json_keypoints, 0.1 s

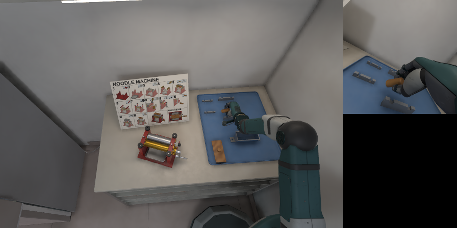R 627 -359 75, 39 -11 -91, 66 -65 37, 12, tips 14 34 124, 25 62 126, 7 60 125. Base. Camera 321 265 1012, 43 -30 -85, -57 -82 0
{"arm": {"points": [580.0, -345.1, 184.5, 616.8, -348.4, 69.2, 637.9, -369.3, 81.0], "thumb": [14.3, 34.0, 124.1], "index": [25.1, 61.7, 125.6], "middle": [6.7, 60.0, 124.5]}, "base": [0.0, 0.0, 0.000]}

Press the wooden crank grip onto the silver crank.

{"arm": {"points": [543.0, -288.3, 168.6, 605.1, -279.5, 65.8, 615.8, -294.9, 72.9], "thumb": [18.1, 55.9, 116.1], "index": [22.1, 48.2, 120.7], "middle": [5.6, 51.7, 120.8]}}
